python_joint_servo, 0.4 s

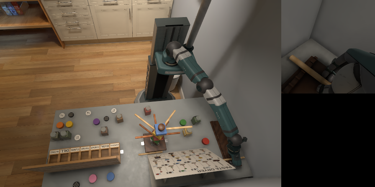R joints -21 85 30 32 23, 783 308 25, -11 21 -97, 99 5 -10, 19, tips 16 30 125, 21 64 126, 4 64 125. Torso joints 696. Base. Camera 843 -357 1115, -50 9 -86, 12 99 3
arm.servo_j([-0.368, 1.485, 0.518, 0.560, 0.398])
arm.gripper.move(0.019)
arm.move_thumb(0.016, 0.030, 0.125)
arm.move_index(0.021, 0.064, 0.126)
arm.move_middle(0.004, 0.064, 0.125)
torso.move(0.696)
base.move(0.000, 0.000, 0.000)

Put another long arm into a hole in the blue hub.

arm.gripper.move(0.008)
arm.move_thumb(0.016, 0.035, 0.125)
arm.move_index(0.021, 0.057, 0.126)
arm.move_middle(0.004, 0.059, 0.125)
